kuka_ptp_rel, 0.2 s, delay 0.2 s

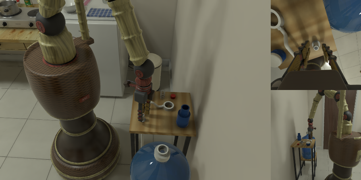R joints -17 23 34 100 0 22 -7, 504 146 44, -1 -1 -100, 41 -91 0, 42. Torso joints 248. Base. Camera 1001 -329 853, -55 48 -69, 66 75 -1

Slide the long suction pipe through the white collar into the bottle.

PTP_REL {A1 -0.10, A2 -0.04, A3 0.00, A4 0.02, A5 -0.01, A6 0.04, A7 0.11}
GRIP(11.6)
